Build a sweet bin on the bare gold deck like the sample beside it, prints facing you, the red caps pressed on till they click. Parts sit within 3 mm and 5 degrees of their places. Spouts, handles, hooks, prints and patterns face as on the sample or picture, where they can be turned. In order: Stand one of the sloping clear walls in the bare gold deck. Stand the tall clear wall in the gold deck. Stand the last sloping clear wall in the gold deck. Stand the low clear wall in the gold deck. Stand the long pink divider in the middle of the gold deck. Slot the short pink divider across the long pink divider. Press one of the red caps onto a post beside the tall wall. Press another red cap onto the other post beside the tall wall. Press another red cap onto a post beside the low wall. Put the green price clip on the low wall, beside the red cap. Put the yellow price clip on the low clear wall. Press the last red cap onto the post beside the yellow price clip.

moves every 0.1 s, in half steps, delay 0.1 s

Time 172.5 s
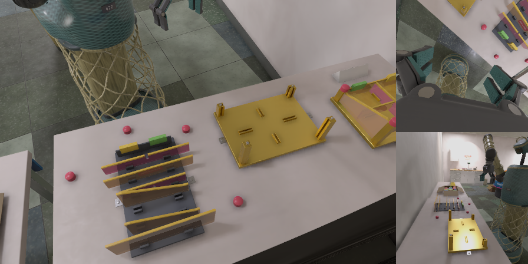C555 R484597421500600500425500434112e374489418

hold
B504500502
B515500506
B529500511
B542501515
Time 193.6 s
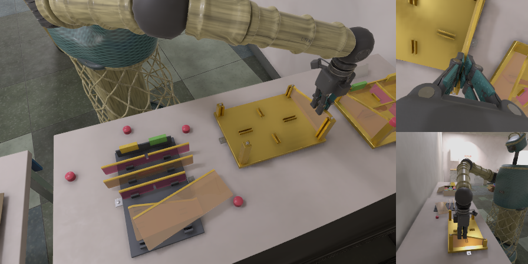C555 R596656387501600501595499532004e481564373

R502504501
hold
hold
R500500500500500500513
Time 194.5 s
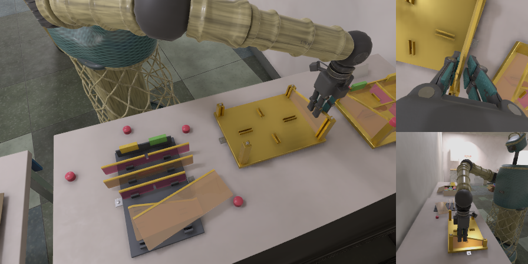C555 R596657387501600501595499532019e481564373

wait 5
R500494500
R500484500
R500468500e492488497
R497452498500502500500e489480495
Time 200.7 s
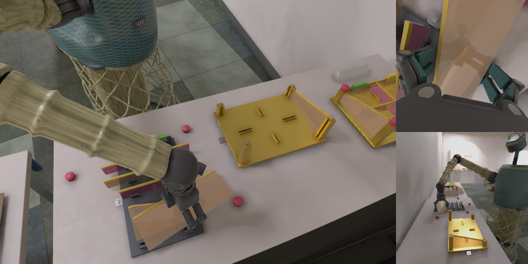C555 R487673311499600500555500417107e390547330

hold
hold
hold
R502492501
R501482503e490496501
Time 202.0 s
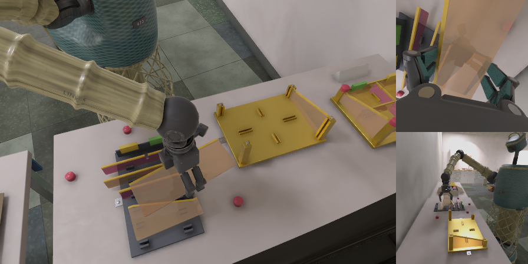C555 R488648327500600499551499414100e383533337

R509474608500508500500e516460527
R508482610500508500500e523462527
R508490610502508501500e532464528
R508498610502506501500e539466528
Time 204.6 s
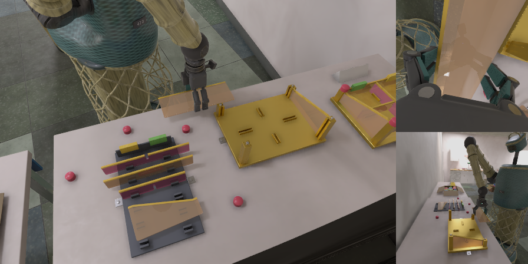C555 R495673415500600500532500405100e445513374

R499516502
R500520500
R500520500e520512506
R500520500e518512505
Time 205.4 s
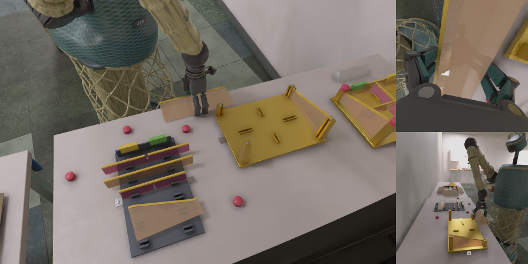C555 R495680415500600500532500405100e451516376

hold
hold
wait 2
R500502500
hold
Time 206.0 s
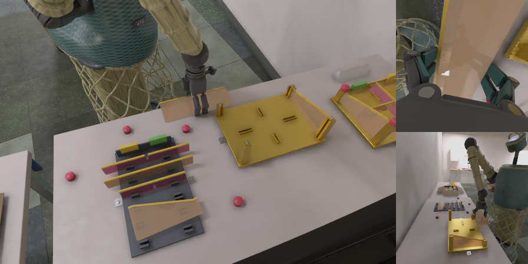C555 R495680415500600500532500405100e451516376

R500502500
R499502502
R500498500
R500498500
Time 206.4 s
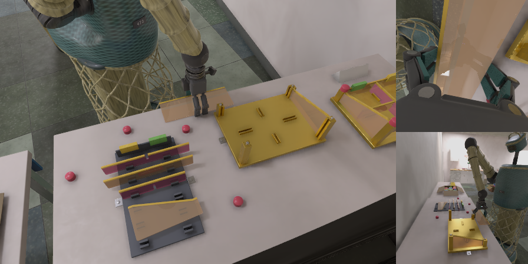C555 R495680415500600500532500405100e452517376

hold
hold
hold
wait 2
R500500500499502502510
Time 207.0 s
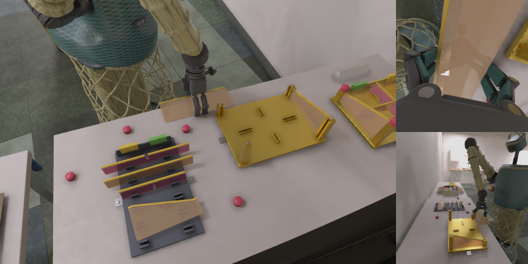C555 R495680415500600500532500405100e451516376

R500500500499502502509
R500500500500500500500
hold
R499500502498500499500
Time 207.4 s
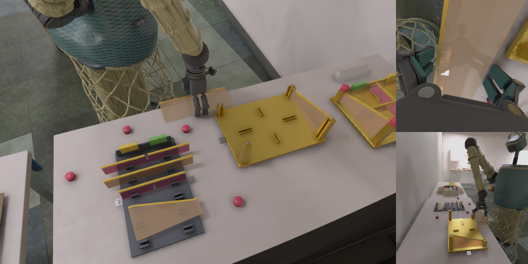C555 R495680415500600500532500405109e452517376

R501500503492500497500
R501500503486500496500
R501498503480500494500
R498494503477500492497
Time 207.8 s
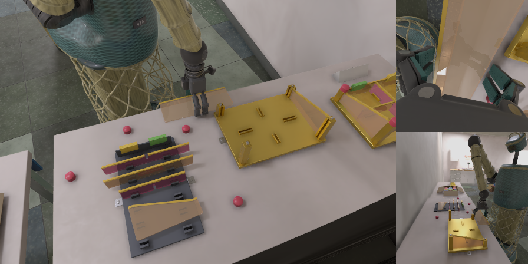C555 R495680415502600492532492405109e456513385

R498492503475500491497e541470617
R497492505472500492500e534484591
R497492505470500491500e528500553
R497492508469500489492e524514522
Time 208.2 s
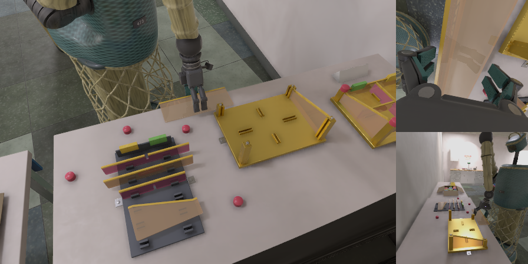C555 R495679416509596473531471409106e465507409

R498492511467500488500e528524511
R497492512467500488493e536530514
R496494514467500488500e543536518
R496496514469500489500e544542516
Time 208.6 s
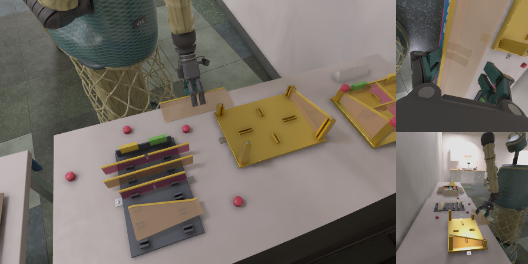C555 R494677419518584448526445421091e473513414

R497500508480500494500e528540482
R499500502e506534442
Re495534423
Re491536421
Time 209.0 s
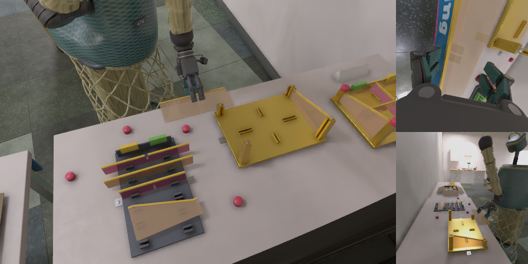C555 R494677420520578441525438426091e477519409

Re491540421
Re491542425
Re490546427
Re488548430
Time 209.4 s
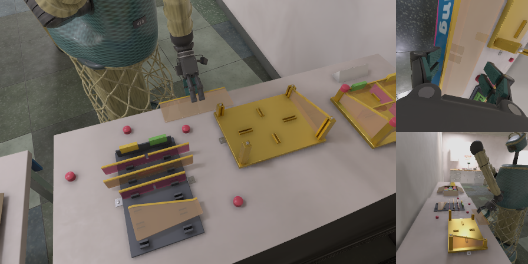C555 R494677420520578441525438426091e475528392

R500500500500500500490e487550435
R500502504491500496500e515542481
R496502509477500492482
R496504517470500491500
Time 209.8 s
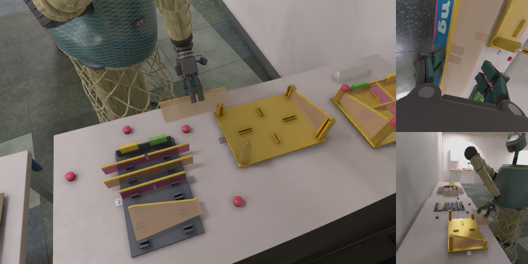C555 R493677420522573435523432431070e477539385

R496504517470500491486e568530587
R496506509472500492500e559534578
R497508505475500491488e550546556
R497508508478500493500e541550540
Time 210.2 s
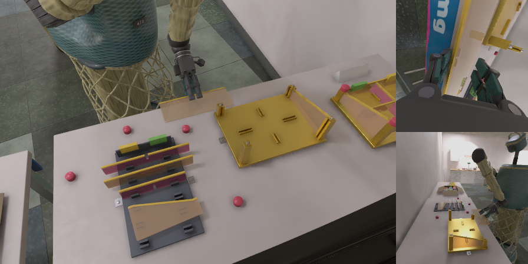C555 R492678423526557422518417446045e490546400

R498508506480500494491e535538542
R499504502488500497500
R501496498
R501490498498500499500
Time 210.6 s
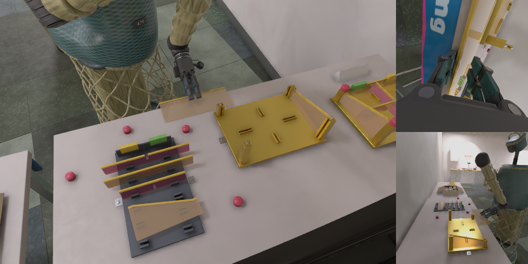C555 R492679423527548417515412454036e495551406

R500488500500500500497
R499484502500500500500
R500478500500500500495
R499478497
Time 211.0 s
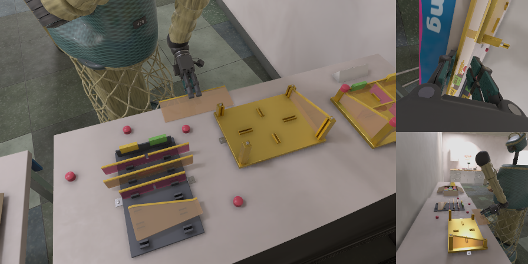C555 R492676423528548417515412454030e494549406

R500478496500500500495
R502480497e489484491
R502482497500500500496e489488488
R500488496
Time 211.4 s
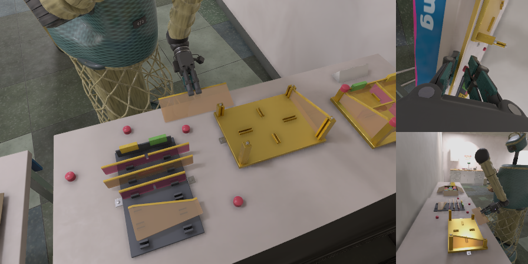C555 R493671423528548417515412454020e491544405

R500492496
hold
hold
R500498500498500499481
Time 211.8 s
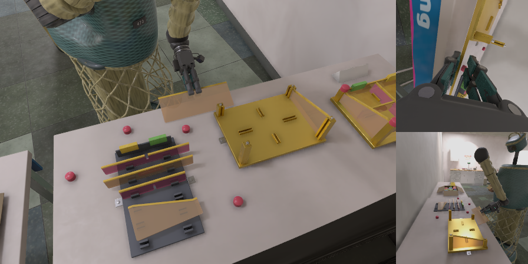C555 R493670422528548417516412454019e489542403

hold
hold
R500500500
hold
hold
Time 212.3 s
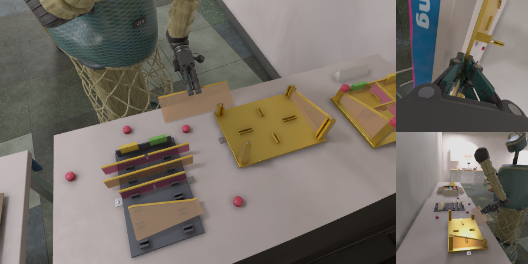C555 R493670422528548417515412455004e490542404

R500492500
R500482500
R499462502
R499442502e464448486
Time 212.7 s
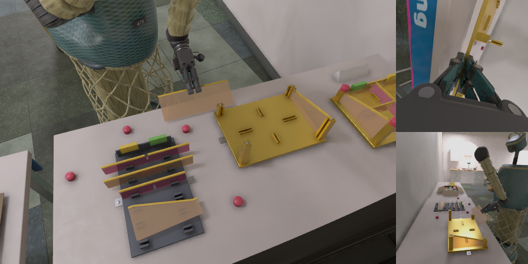C555 R493667422528548417515412455004e489540403

R505422496502500501500e441430469
R515412488506500502500e422418459
R531412475512500503500e400416438
R545418463517500506500e384428418
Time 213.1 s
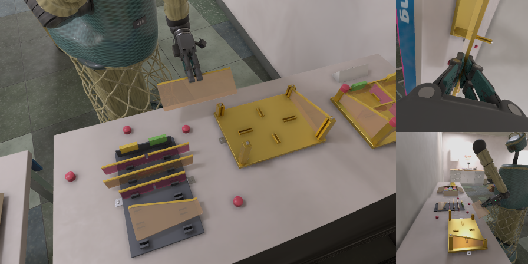C555 R495650420527551419516414451004e476525397

R560426451522500507500e377450407
R569436444526500507500e384472407
R574446440528500508500e395492411
R578452438528500508500e412508419
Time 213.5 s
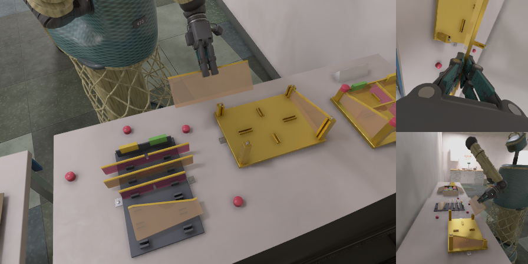C555 R509635409523567429521426437004e450514378

R579460437530498509500e429522426
R582464436531498508500e447530435
R583470434531500508500e464540441
R585474434532500509500e480548449
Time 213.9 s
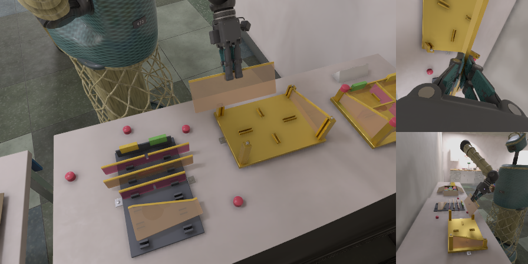C555 R526626395518583447526444422004e434518362

R585478434531500511500e495550456
R585480434530500509500e508556462
R583486434531500508500e519558470
R582490436531500508500e530560476
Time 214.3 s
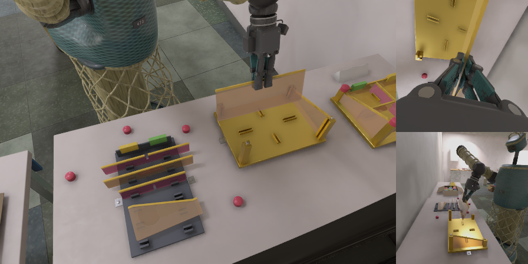C555 R545621380510594468530467410004e433529352

R577496440528500508500e539560484
R572502447526498507500e544558490
R560506455522498507500e543550496
R546508465516500505500e539542502
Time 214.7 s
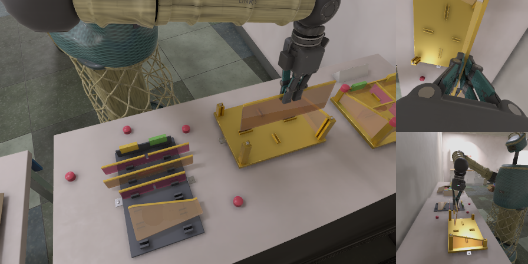C555 R561621366503599490532490406004e441542348

R532514476511502502500
R521516485506500502500
R510512495503500502500
R504506500
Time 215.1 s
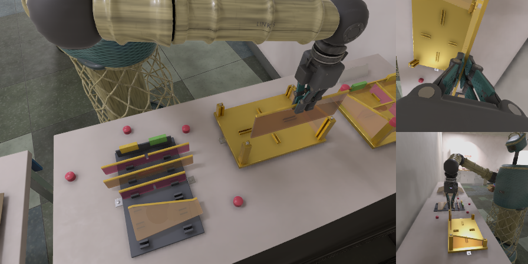C555 R567624361501600498532498405004e447550348

hold
R500500500
hold
hold
hold
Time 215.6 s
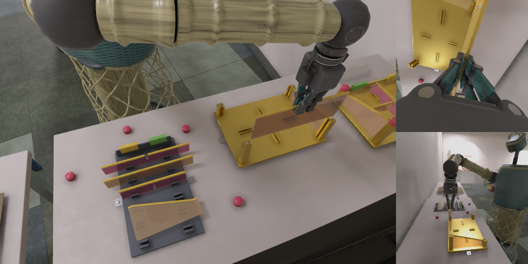C555 R568625361500600498531498405004e448551348

R501508503501500498500
R503516502
R503526499
R502530501
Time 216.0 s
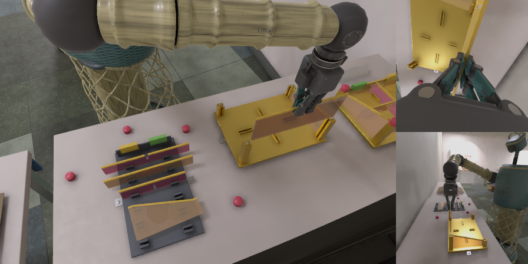C555 R568627361501600499531498405004e449552348

R499528502e502516494
R502530501e503518495
R504550500e513524499
R508570503e519530500
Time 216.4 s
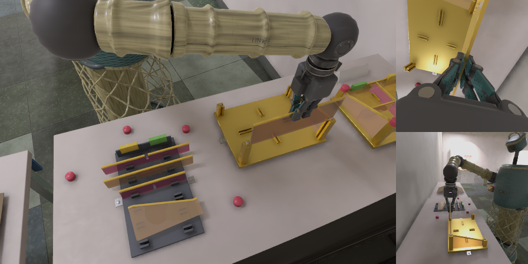C555 R567631361504600500531499405005e447554346

R511584505
R519586507
R517586511497494508500
R505570508e522538502
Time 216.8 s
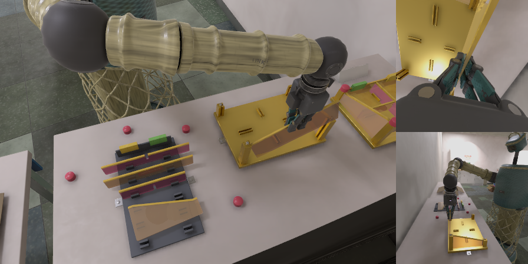C555 R568644361503600499530498405005e449560345

R502582504
R503592502
R510510495502500501500e500500500
hold
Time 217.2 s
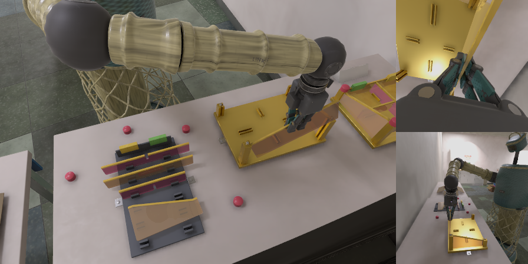C555 R568645361503600497530496405005e451561346

R509504497500500500500e502498501
hold
hold
R499502502
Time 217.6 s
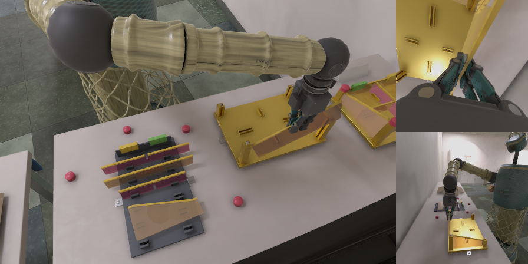C555 R569645360503600498529497404005e450560346

R499496502
R500482500
R500468500499500502500
R501454503497500508500
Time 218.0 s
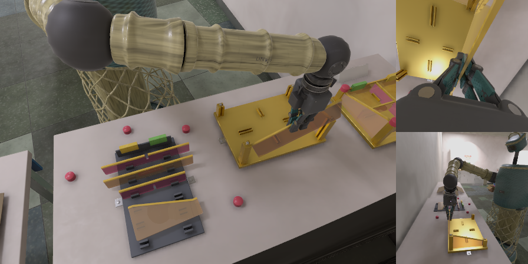C555 R569643360503600497530497405004e450559346

R502448504496500514500e523480524
R502446504494498520500e536480533
R501448503493498526500e546478544
R502464504493500529500e554488549
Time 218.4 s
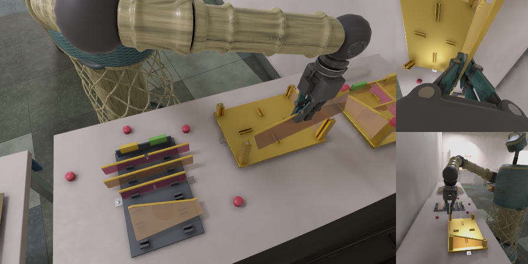C555 R569631360491599494531497405004e454555351

R504484505492500528500e555500547
R502498504493498526500
R502504501492500523500
R501504503494500517500
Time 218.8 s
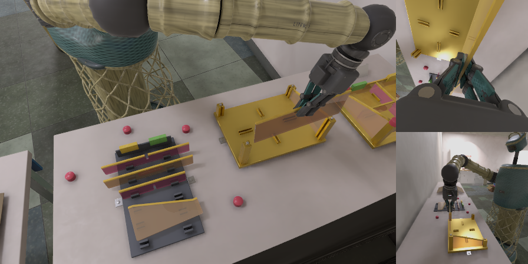C555 R570628361471595489532499405004e466554360

R501502503497500512500
R500500500497500508500
R500502500
hold
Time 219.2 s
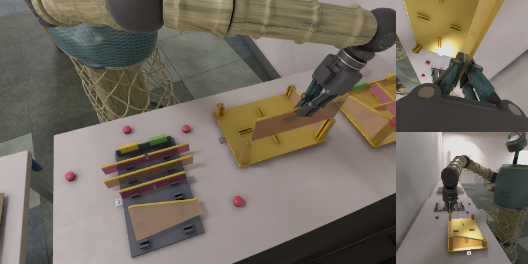C555 R570629361463592487531499405004e472555366

hold
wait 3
R496504502501498503500
R492510502
R493516503499498502500
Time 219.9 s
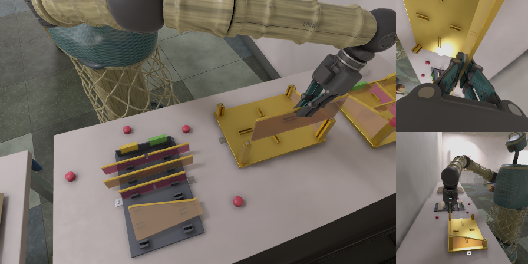C555 R569629362463592487532499405004e472555366

R497518501
R499516502
R502512501
R502506501
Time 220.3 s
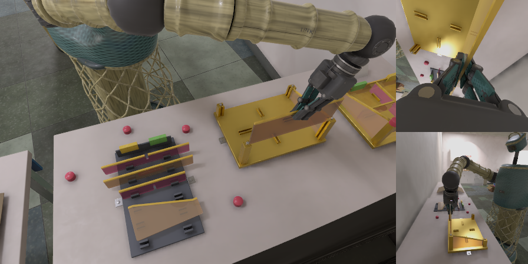C555 R569633362462591486533499406004e472556365

hold
R499500502
hold
R500502500
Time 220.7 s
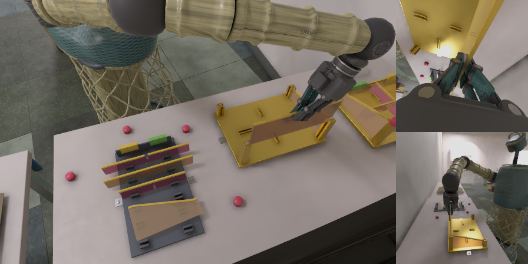C555 R569634362462592486533499406004e472557365

R500512500e502514494
R500526500
R500542500
R500552500
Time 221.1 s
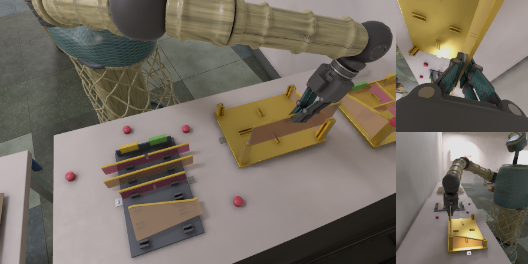C555 R569637362462592486533499406004e472559365

R500554500
R500554500e506530494
R500554500e504532493
R500550500e507526497
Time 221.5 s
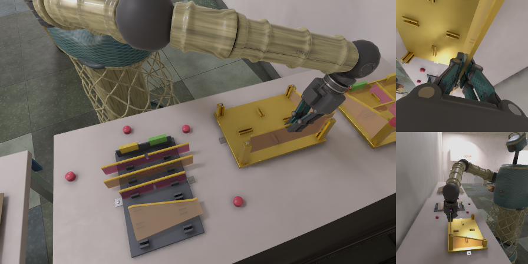C555 R569649362462591486533499406004e474565364

R500536500e504518498
R500522500e502514497
R500510500e501508498
Re500502500
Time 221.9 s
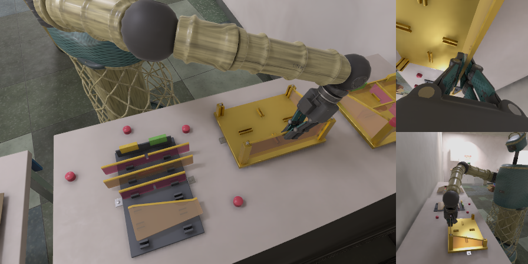C555 R569657362462591486533499405004e475569363

hold
hold
R498500499500500500513
hold
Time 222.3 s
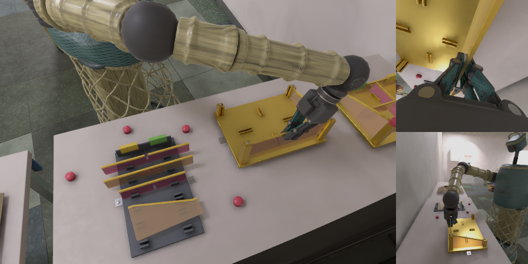C555 R569658362462592486532499405004e475570363

R500500500
hold
hold
hold
R499492502
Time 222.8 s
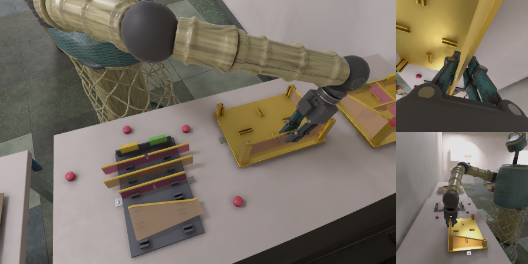C555 R569658362462592486533499405019e475570363

R500484500
R500466500
R497450501
R484434492501500498500e474460488
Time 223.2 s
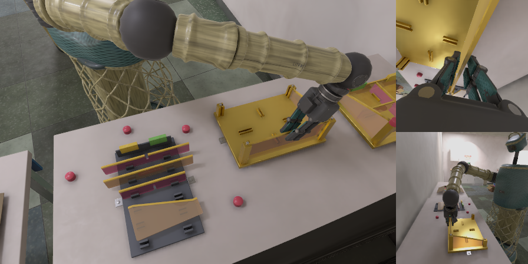C555 R569652362462592486533499405019e474565364

R465430480502498497540e453456470
R438444463503498492540e425454447
R417466452504498491540e403460433
R407482445505498492540e392472428
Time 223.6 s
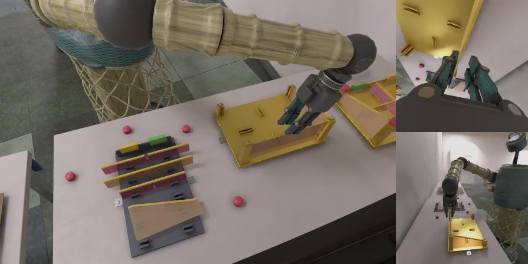C555 R561641357465593487534499406035e464558357

R405490444506498490531e387476432
R405498444505498489500e386484437
R405502444504498491500e385492443
R404506446505498492500e386500448
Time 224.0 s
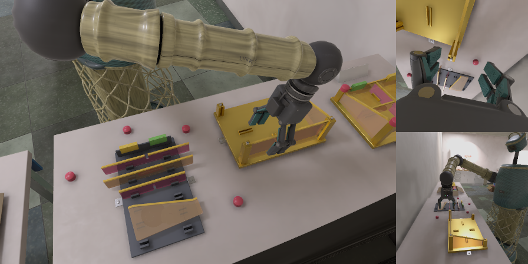C555 R541638345474596489535499406090e439552342

R407510445506498490500e387506454
R407512445505498489500e384510459
R407516445504500491500e385516464
R407518445504500491500e386520470
